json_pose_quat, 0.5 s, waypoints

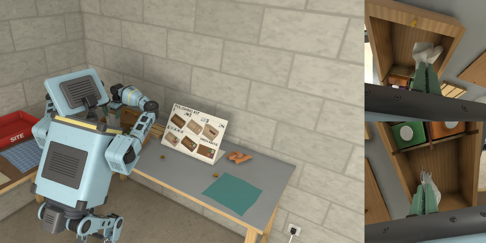R 471 51 175, 1 5 -100, -100 2 -1, 3. L 477 147 171, -1 -26 -97, 100 -1 -1, 3. Base. Camera -1053 -976 1137, 83 30 -48, 37 -93 6
{"right": {"position": [0.471, 0.051, 0.175], "rotation": [0.022, -0.700, 0.713, 0.012], "gripper": 0.003}, "left": {"position": [0.477, 0.147, 0.171], "rotation": [0.088, 0.704, 0.698, -0.096], "gripper": 0.003}, "base": [0.000, 0.000, 0.000]}

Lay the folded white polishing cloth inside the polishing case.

{"right": {"position": [0.489, 0.050, 0.136], "rotation": [0.022, -0.700, 0.713, 0.013], "gripper": 0.006}, "left": {"position": [0.495, 0.147, 0.132], "rotation": [0.088, 0.705, 0.697, -0.096], "gripper": 0.005}}
